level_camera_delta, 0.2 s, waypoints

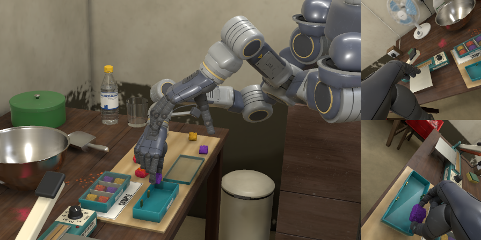R -51 723 1382, 1 100 1, -29 1 -96, 20, tips 14 22 124, 15 69 125, 6 45 63, -10 42 56, -22 42 51. L 17 469 1122, 0 100 0, 100 0 -7, 96, tips 15 12 123, 21 -106 124, 4 -106 125, -13 -107 122, -28 -104 102. Camera 793, 1 37 93, 100 -2 0

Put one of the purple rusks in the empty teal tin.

R498504484499501501485t502512498i502489497m500500500r500500500l501499500 L500500500
